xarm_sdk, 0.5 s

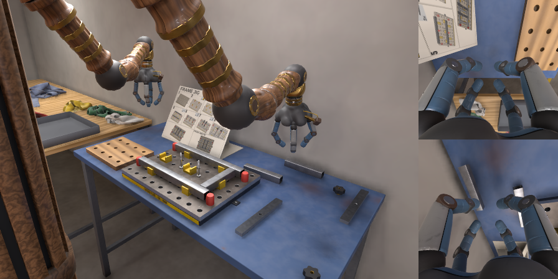R 823 -233 1003, 23 0 -97, -46 88 -11, 56, tips 0 -38 179, 37 0 179, 0 37 179, -38 0 178. L 681 512 1057, 0 0 -100, -71 -71 0, 42, tips 0 31 179, 31 0 179, 0 -30 179, -31 0 179. Base. Camera -163 -663 1454, 69 61 -39, 67 -74 1
right.set_servo_cartesian([822.7, -232.5, 1003.2, -173.5, 11.3, -150.8])
right.set_gripper_position(241)
right.move_thumb(0.0, -37.8, 178.9)
right.move_index(37.2, 0.1, 178.5)
right.move_middle(0.0, 37.3, 178.5)
right.move_ring(-37.7, -0.3, 178.4)
left.set_servo_cartesian([681.2, 512.0, 1056.9, 180.0, -0.2, -45.0])
left.set_gripper_position(181)
left.move_thumb(0.0, 30.9, 179.1)
left.move_index(30.9, 0.1, 179.0)
left.move_middle(-0.3, -30.3, 179.2)
left.move_ring(-31.0, -0.2, 178.7)
base.move(0.0, 0.0, 0.0)

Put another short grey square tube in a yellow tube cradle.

right.set_servo_cartesian([890.8, -262.8, 1012.8, -167.7, 11.9, -134.3])
right.set_gripper_position(242)
right.move_thumb(0.0, -37.7, 178.5)
right.move_index(37.5, 0.0, 178.7)
right.move_middle(0.0, 37.5, 178.4)
right.move_ring(-38.1, -0.3, 178.3)
left.set_servo_cartesian([680.9, 512.0, 1057.0, 180.0, -0.2, -45.0])
left.set_gripper_position(183)
left.move_thumb(0.0, 31.0, 179.1)
left.move_index(31.0, 0.1, 179.0)
left.move_middle(-0.3, -30.4, 179.2)
left.move_ring(-31.1, -0.2, 178.7)
